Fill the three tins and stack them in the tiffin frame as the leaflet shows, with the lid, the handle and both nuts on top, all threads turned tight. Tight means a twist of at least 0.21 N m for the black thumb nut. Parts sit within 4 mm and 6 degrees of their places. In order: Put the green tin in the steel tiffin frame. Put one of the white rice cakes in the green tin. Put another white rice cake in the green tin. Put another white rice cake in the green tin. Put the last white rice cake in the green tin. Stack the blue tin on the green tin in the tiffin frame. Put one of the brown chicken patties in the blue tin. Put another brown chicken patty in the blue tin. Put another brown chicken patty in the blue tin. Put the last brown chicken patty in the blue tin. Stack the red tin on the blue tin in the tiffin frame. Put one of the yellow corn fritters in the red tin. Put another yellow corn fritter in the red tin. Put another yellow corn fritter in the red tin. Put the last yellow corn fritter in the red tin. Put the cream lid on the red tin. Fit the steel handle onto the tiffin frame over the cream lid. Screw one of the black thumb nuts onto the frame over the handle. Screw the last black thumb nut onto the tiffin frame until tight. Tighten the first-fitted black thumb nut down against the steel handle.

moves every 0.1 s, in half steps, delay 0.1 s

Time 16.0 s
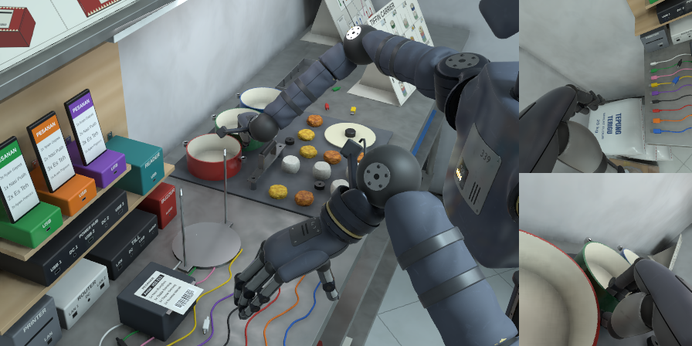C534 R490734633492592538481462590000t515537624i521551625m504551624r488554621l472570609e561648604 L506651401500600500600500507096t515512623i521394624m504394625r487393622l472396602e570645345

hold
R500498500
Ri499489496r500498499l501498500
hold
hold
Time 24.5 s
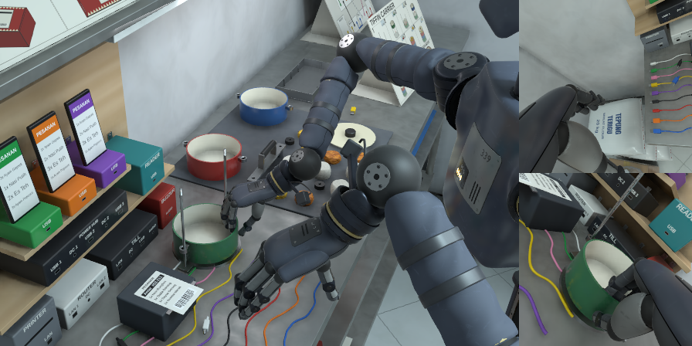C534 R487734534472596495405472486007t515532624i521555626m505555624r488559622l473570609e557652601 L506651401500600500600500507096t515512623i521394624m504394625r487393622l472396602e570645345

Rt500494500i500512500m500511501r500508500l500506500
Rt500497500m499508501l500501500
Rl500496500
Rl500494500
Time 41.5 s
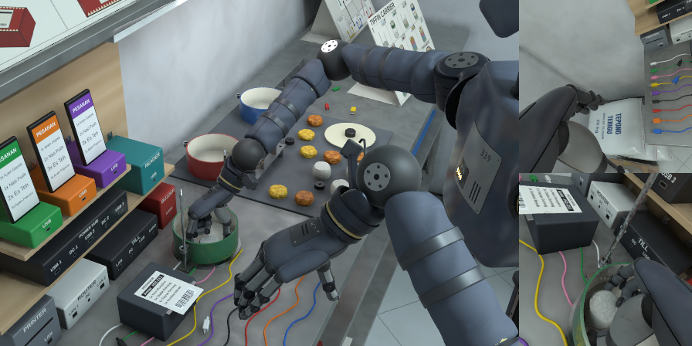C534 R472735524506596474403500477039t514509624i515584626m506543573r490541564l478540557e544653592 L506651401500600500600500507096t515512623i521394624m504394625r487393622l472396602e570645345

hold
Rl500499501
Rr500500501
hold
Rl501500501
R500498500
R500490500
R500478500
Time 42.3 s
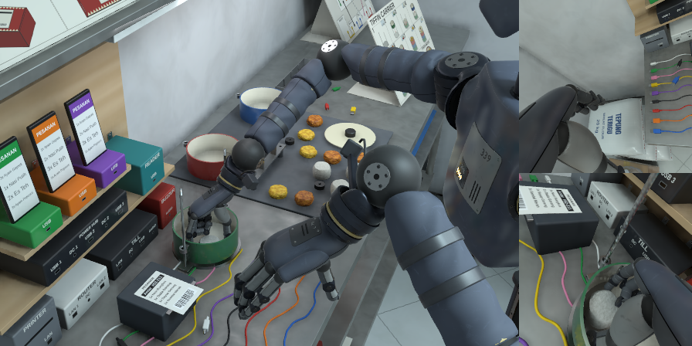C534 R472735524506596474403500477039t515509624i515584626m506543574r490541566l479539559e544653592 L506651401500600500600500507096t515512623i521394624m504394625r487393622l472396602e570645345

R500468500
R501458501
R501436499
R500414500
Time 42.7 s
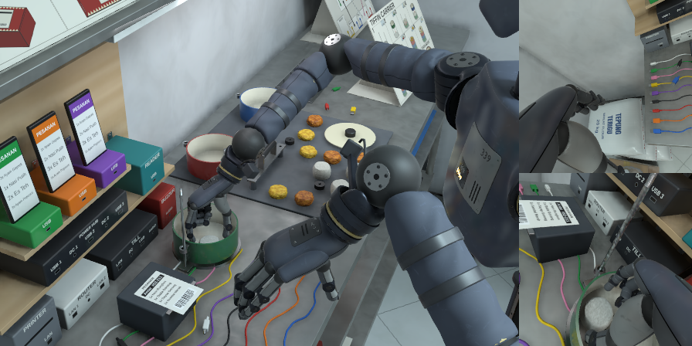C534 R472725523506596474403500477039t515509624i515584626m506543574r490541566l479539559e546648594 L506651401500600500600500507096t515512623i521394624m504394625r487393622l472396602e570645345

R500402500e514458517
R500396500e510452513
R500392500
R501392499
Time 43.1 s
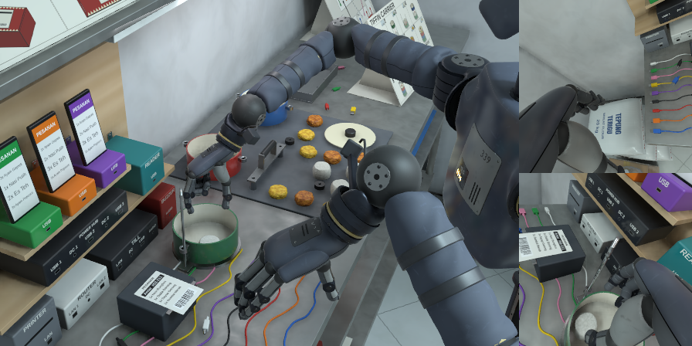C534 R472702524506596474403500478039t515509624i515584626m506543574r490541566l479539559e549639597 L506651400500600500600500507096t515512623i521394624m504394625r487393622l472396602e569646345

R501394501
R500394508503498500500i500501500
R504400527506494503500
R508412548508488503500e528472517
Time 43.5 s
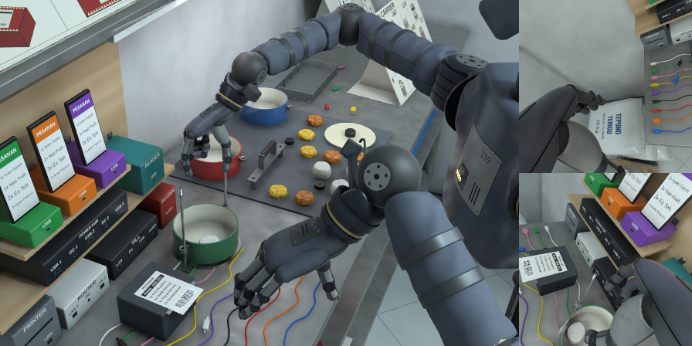C534 R472679526505597477403499476040t515509624i515585626m506543574r490541566l479539559e552633599 L506651400500600500600500507096t515512623i521394624m504394625r487393622l472396602e569646345

R517426568513484504500e541476524
R527442581516482507500
R544464584517480509500
R558484581518478507500
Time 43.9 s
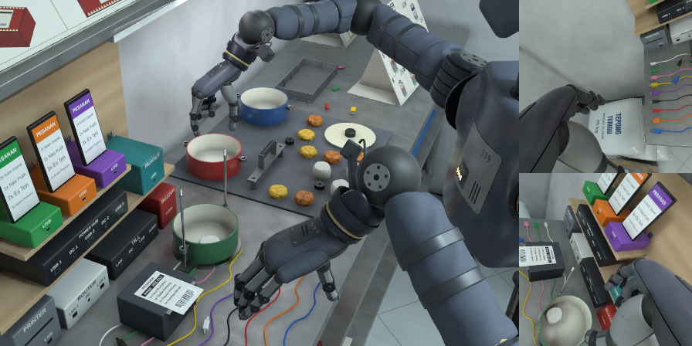C534 R478666543502599488407498463040t515509624i515585626m506543574r490541566l479539559e563630605 L506651401500600500600500507096t515512623i521394624m504394625r487393622l472396602e570645345

R569506575517480506500
R576520568516480507500
R580534558513482507500
R582544551511484506500
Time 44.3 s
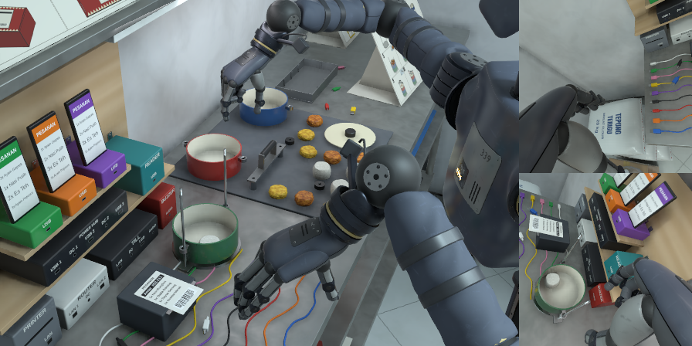C534 R494670559497600500414498449040t515509624i515585626m506543574r490541566l479539559e583636612 L506651401500600500600500507096t515512623i521394624m504394625r487393622l472396602e570645345

R582552545511486506500
R582556543511488506500
R582560537510488504500e603528496
R581562533508488506500e605528489
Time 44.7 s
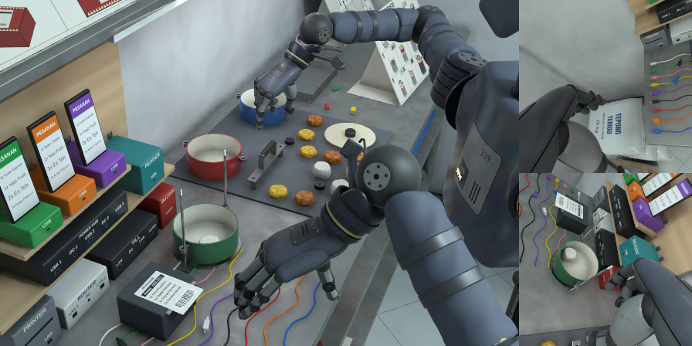C534 R512682569492599508419498441040t515509624i515585626m506543574r490541566l479539559e606641613 L506651401500600500600500507096t515512623i521394624m504394625r487393622l472396602e570645345

R579562531508488506500e603522482
R581566530507490504500e598518473
R578568527507490504500
R579568526507490504500
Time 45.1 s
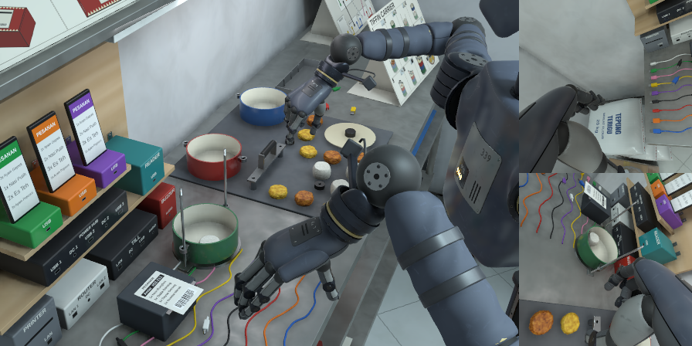C534 R529697575487598512425498434040t515509624i515585626m506543574r490541566l479539559e628646608 L506651401500600500600500507096t515512623i521394624m504394625r487393622l472396602e570645345

R578570524507490504500e586506459
R575568521507492504500e578508456
R566560519506492503500e562504461
R555550516504494501500e548502466
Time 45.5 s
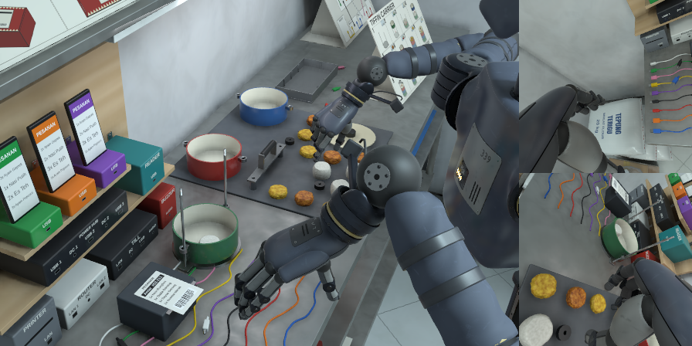C534 R545711580483597516429499429040t515509624i515585626m506543574r490541566l479539559e645647599 L507651401500600500600500507096t515512623i521394624m504394625r487393622l472396602e570645345

R544542513503494503500e531488477
R534534509503496503500e518478487
R520520506e509484494
hold
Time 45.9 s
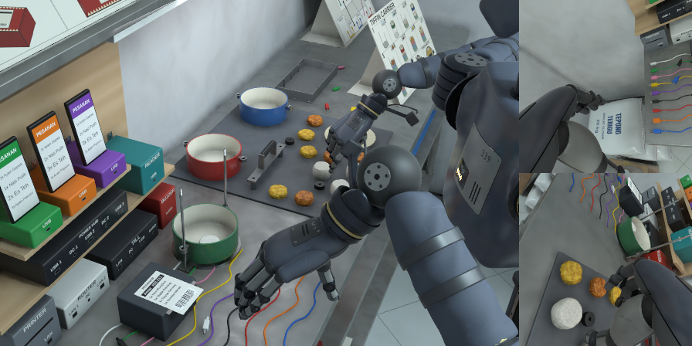C534 R553718582481596518431500427040t515509624i515585626m506543574r490541566l479539559e651644595 L506651401500600500600500507096t515512623i521394624m504394625r487393622l472396602e570645345

hold
hold
R500510500e494494506
R501522501e484486513
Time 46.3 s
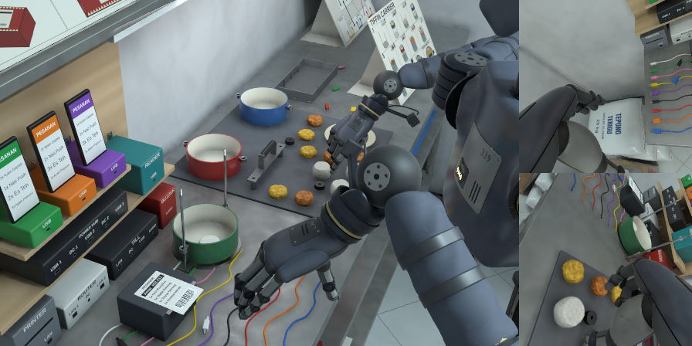C534 R553719582481596518431500427040t515509624i515585626m506543574r490541566l479539559e650643596 L506651400500600500600500507096t515512623i521394624m504394625r487393622l472396602e570645345

R503542500e477490517
R503558500501498499500t500503500i500497500
R501562501m500500499r500500499l500500499
R501556501m500501500r500499500l500499500
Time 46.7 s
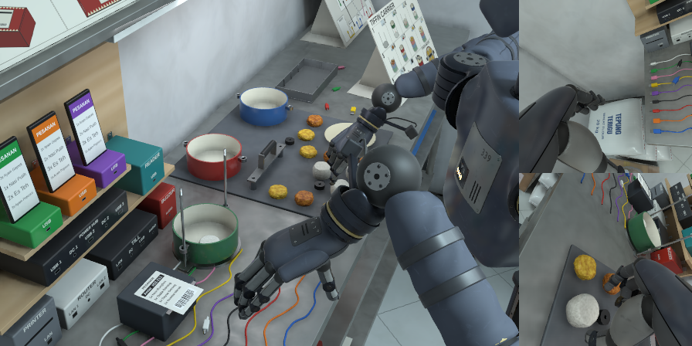C534 R553731582481597518432500427037t515511624i515583626m506543574r490541566l479539559e644643600 L506651401500600500600500507096t515512623i521394624m504394625r487393622l472396602e570645345

R500542500t500503500i500497500m500500499r500500499l500500499
R500526500t500499500i500500499m500500501r500500501l500500501
R501512499t500499500i500501500
Rt500499500i500501500
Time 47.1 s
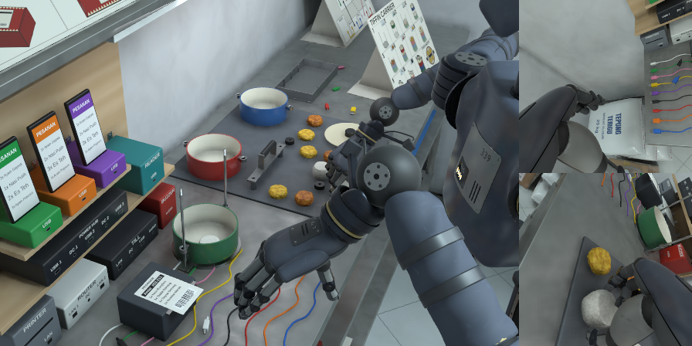C534 R553737582481597518432500427036t515512624i515582625m506544574r490540566l479539560e642645601 L506651401500600500600500507096t515512623i521394624m504394625r487393622l472396602e570645345

hold
Rt500504500i500496500
Rt500505500i500495500
Rt500505500i500495500
Rt500504500i500495500
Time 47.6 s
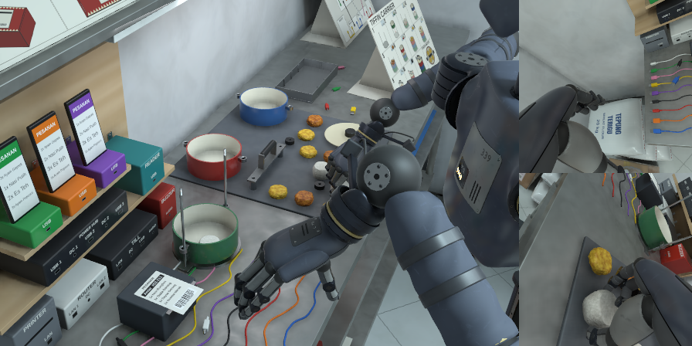C534 R553737582481597518432500427031t515515625i515578625m506544575r490540567l479539560e642645601 L506651401500600500600500507096t515512623i521394624m504394625r487393622l472396602e570645345

Rt500501500i500498500r500500499
Rt500503500i501497500m500500498r500500498l500500498
Rt500504499i501496499m500500497r500500497
Rm500500497r500500497l500500497
Ri500496500m500500497r500500497
Rl501501498
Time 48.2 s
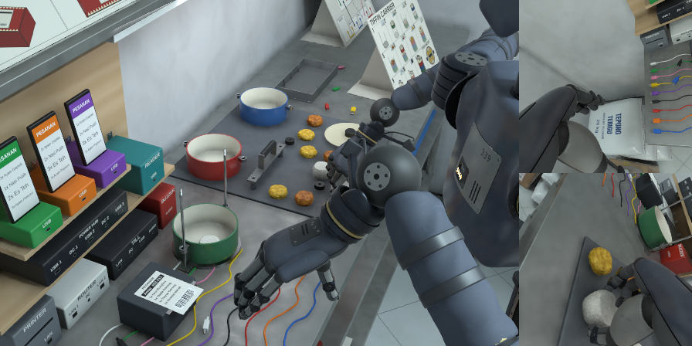C534 R553737582481597518432500427029t515516624i515577625m506544570r490540562l478539557e642645601 L506651401500600500600500507096t515512623i521394624m504394625r487393622l472396602e570645345

hold
R500498500
R499494501
R500486500
R500476500
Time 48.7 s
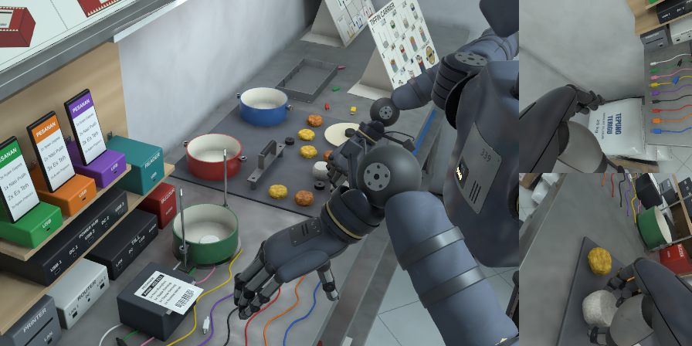C534 R553736582481597518432500427028t515516624i515576626m506544570r490540562l479540556e642645601 L506651401500600500600500507096t515512623i521394624m504394625r487393622l472396602e570645345

R501470499e514492492
R501466499e517494489
R500466500t500504500i500496499m500500499
R500472500
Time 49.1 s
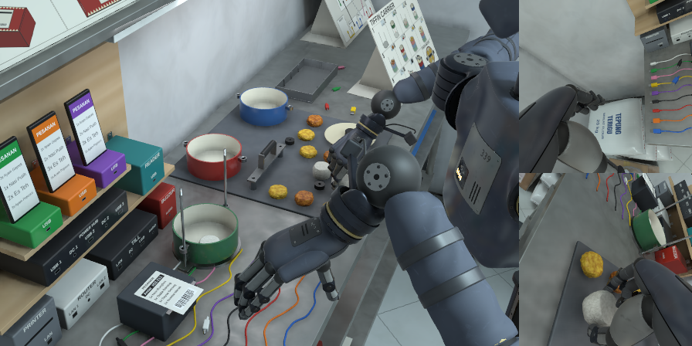C534 R553730582481597518432500427028t515517624i515576626m506544570r490540562l479540556e645643599 L506651401500600500600500507096t515512623i521394624m504394625r487393622l472396602e570645345

R500480500
R500488500
hold
hold
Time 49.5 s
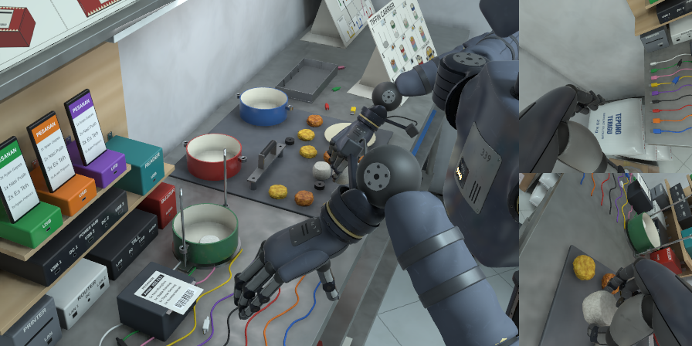C534 R553726582481597518432500427027t515517624i515575625m506544569r490540562l479540556e646641598 L506651401500600500600500507096t515512623i521394624m504394625r487393622l472396602e570645345

hold
R497488500
R493472499500504500500
R479454496499510499500
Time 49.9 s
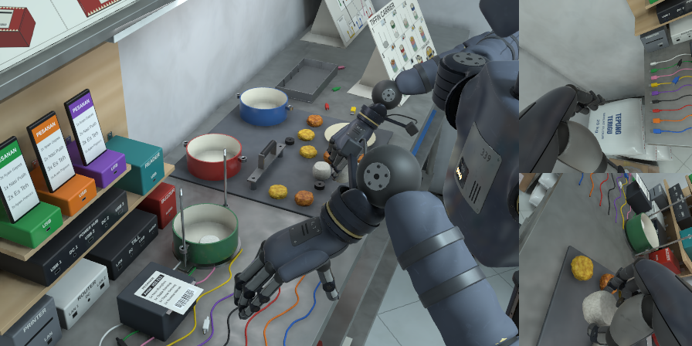C534 R553723582481597518431500428027t515517624i515575625m506544569r490540562l479540556e647640598 L506651401500600500600500507096t515512623i521394624m504394625r487393622l472396602e570645345

R460440491499516499500e486488511
R439440487500526500500e469504520
R425448481500532500500e450520530
R421452480500534500500e439526535
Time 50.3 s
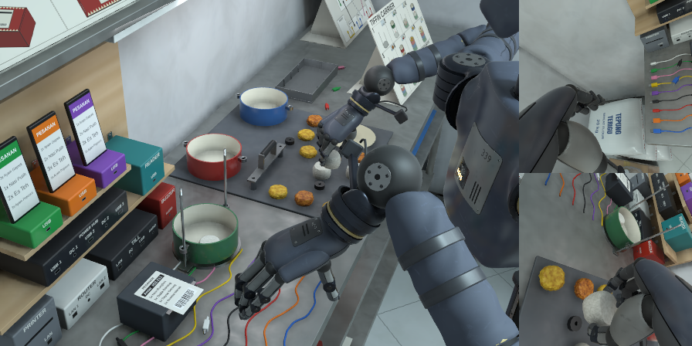C534 R541711580485597521419501441027t515517624i515575625m506544569r490540562l479540556e640641603 L507651400500600500600500507096t515512623i521394624m504394625r487393622l472396602e570645345

R422454481500536500500e428530535
R428456481500536500500
R431458479499536501500
R432462477499536501500
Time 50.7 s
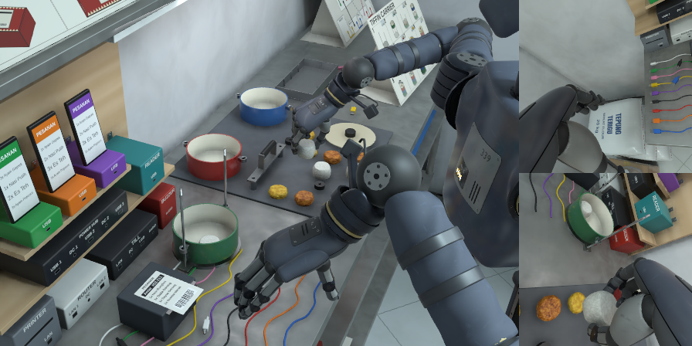C534 R525701576491597524407501464027t515517624i515575625m506544569r490540562l479540556e622645610 L506651401500600500600500507096t515512623i521394624m504394625r487393622l472396602e570645345

R435462477501536501500
R439464476501536501500
R442466476500536500500
R443468474500536500500
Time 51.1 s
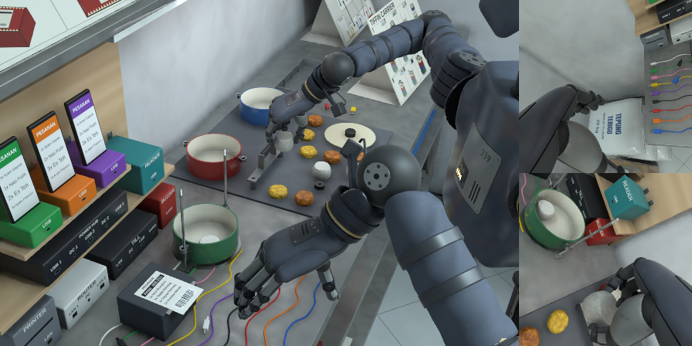C534 R511694571498597526400500490027t515517624i515575625m506544569r490540562l479540556e598641614 L506651401500600500600500507096t515512623i521394624m504394625r487393622l472396602e570645345

R448470473500534500500
R451474473500534500500
R452476472500534500500
R455478472500534500500e407464469
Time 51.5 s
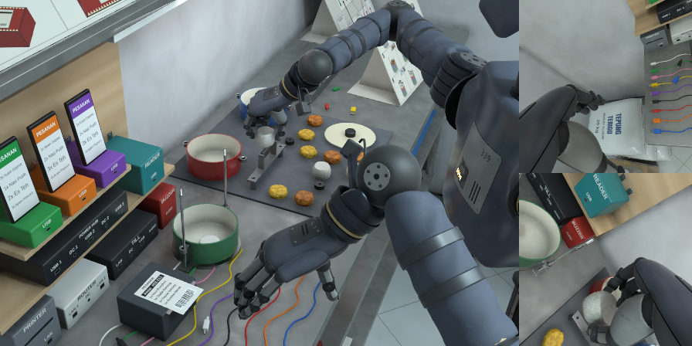C534 R500688565505597525401500517027t515517624i515575625m506544569r490540562l479540556e575635610 L506651401500600500600500507096t515512623i521394624m504394625r487393622l472396602e570645345

R458478472500536500500e411466464
R460476472501536501500e418468460
R465484467500534500500e421472455
R466484469500534500500e427478452
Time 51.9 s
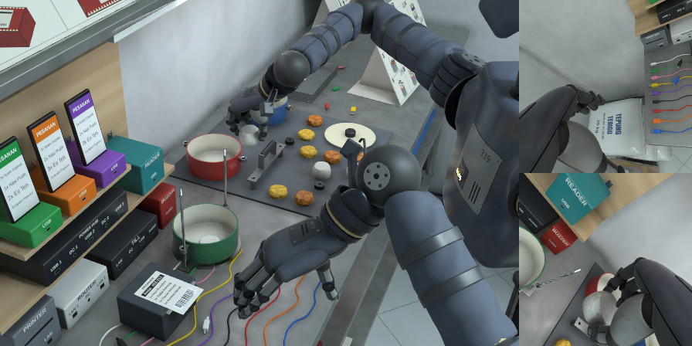C534 R492683558511597523409500543027t515517624i515575625m506544569r490540562l479540556e557628602 L506651401500600500600500507096t515512623i521394624m504394625r487393622l472396602e570645345

R468484467500534500500
R470488467500534500500
R472490466500534500500
R473490465500536500500
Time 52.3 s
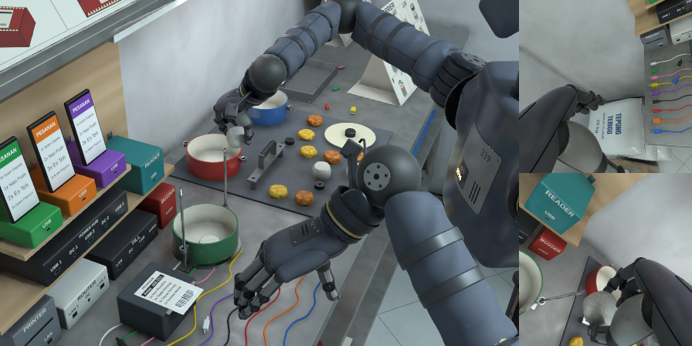C534 R485681551516597519424500565027t515517624i515575625m506544569r490540562l479540556e543624591 L506651401500600500600500507096t515512623i521394624m504394625r487393622l472396602e570645345

R477492463501536499500e449482443
R480494463501534499500e455472440
R483494463501534501500e461470440
R486496463501534501500e466476443
